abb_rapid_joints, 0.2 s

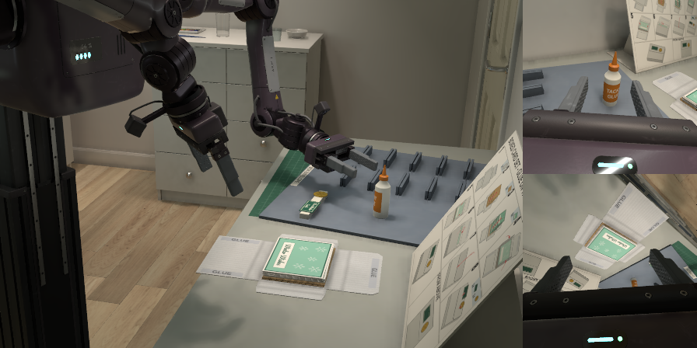R joints 116 26 -115 127 -47 -3 127, 375 25 204, 18 35 -92, -89 45 0, 110. L joints 16 86 -94 93 68 9 -99, 418 461 98, 97 -21 -15, -21 -98 0, 60. Torso joints 782. Base. Camera 1025 -784 600, -54 77 -36, 82 58 2
T_ROB_R: MoveAbsJ [116.4,25.7,-115.0,127.5,-46.9,-2.8,127.3], vmax, fine, tool0;
T_ROB_R: g_MoveTo 110.0;
T_ROB_L: MoveAbsJ [16.1,85.9,-93.8,93.3,67.9,9.0,-98.6], vmax, fine, tool0;
T_ROB_L: g_MoveTo 60.1;
Set_torso [781.8];
Set_base [0.0,0.0,0.0];

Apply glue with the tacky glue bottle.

T_ROB_R: MoveAbsJ [116.4,25.8,-115.0,127.6,-46.9,-2.8,127.3], vmax, fine, tool0;
T_ROB_L: MoveAbsJ [15.2,82.0,-93.9,88.6,68.9,8.9,-97.9], vmax, fine, tool0;
Set_base [0.0,0.2,0.0];
